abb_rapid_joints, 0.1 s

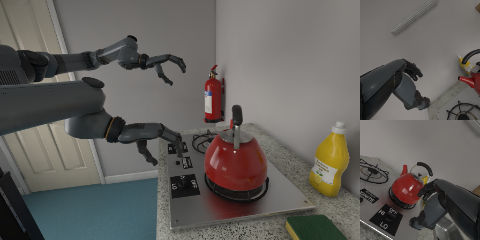R joints 58 68 -65 121 -161 63 -98, 587 -124 153, 42 2 -91, 91 3 42, 60, tips 17 9 123, 27 85 125, 6 85 124, -16 85 121. L joints 51 81 -39 113 -145 40 -120, 659 197 328, 63 -10 -77, -76 12 -64, 58, tips 17 -9 123, 27 -83 124, 6 -84 125, -16 -84 121. Torso joints 803. Camera 603 -530 406, 7 93 -36, 99 -11 -7
T_ROB_R: MoveAbsJ [58.0,67.9,-64.9,120.5,-161.2,62.6,-97.7], vmax, fine, tool0;
T_ROB_R: g_MoveTo 59.9;
T_ROB_R: Set_thumb [16.7,8.6,123.5];
T_ROB_R: Set_index [27.0,84.7,124.7];
T_ROB_R: Set_middle [5.6,85.4,124.2];
T_ROB_R: Set_ring [-16.0,85.3,120.8];
T_ROB_L: MoveAbsJ [50.5,81.4,-39.1,113.2,-145.1,39.6,-120.0], vmax, fine, tool0;
T_ROB_L: g_MoveTo 58.1;
T_ROB_L: Set_thumb [16.6,-9.0,123.4];
T_ROB_L: Set_index [26.9,-83.4,124.3];
T_ROB_L: Set_middle [5.6,-83.9,124.5];
T_ROB_L: Set_ring [-15.9,-84.0,121.2];
Set_torso [802.9];

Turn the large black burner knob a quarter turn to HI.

Stop;
